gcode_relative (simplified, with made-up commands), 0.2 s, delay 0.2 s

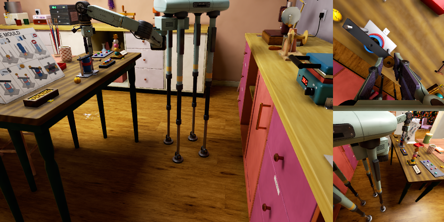R 710 195 998, 0 -1 -100, 23 -97 1, 26. Base. Camera 648 1724 1285, -24 -87 -43, -96 27 -1

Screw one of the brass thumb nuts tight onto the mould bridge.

G91 G1 X0.0 Y0.0 Z0.0 A0.0 B0.0 C-24.4 S0.5
